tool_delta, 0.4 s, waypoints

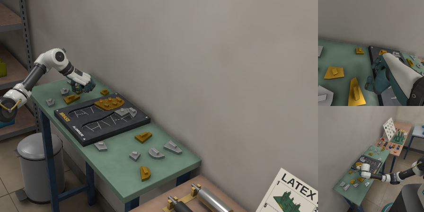R -302 776 1428, -1 99 16, 99 -1 12, 14, tips 17 27 107, 17 68 108, 7 43 74, -10 40 65, -21 39 60. Base. Camera 829, 3 50 86, 100 -7 0

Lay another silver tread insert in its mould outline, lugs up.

R568422517499487449499t500500500i500500500m500500500r500500501l501501500 B500500500
